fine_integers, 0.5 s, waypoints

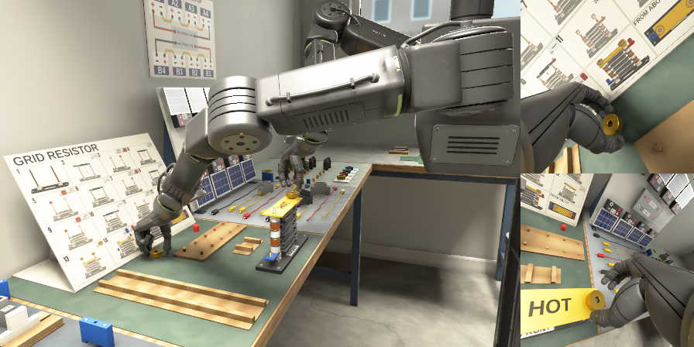R 399 -76 154, 0 0 -100, 77 -64 0, 41, tips 12 13 105, 21 66 106, 6 67 106, -8 35 49, -18 34 45. L 677 108 17, 0 0 -100, -100 1 0, 35, tips 13 -14 105, 20 -63 106, 6 -60 106, -8 -34 55, -18 -32 50. Base. Camera 133 766 378, 38 -90 -22, -92 -38 -2
39936,-7559,15434,-28439,-13238,-8,4121,1215,1278,10484,2094,6617,10555,563,6700,10556,-840,3530,4912,-1823,3412,4465,67664,10806,1672,22040,-22367,12,3462,1306,-1430,10456,2008,-6273,10558,551,-6030,10581,-823,-3386,5514,-1819,-3236,5001,0,0,0

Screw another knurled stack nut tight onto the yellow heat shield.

39942,-7586,16591,-28435,-13257,22,5520,1286,482,10476,2020,7382,10546,558,7294,10542,-835,3445,5358,-1735,3298,4805,67580,10804,2148,22058,-22375,6,2104,1214,-1736,10464,2009,-5101,10562,553,-5435,10508,-824,-3377,5452,-1782,-3271,4934,-14,3,2
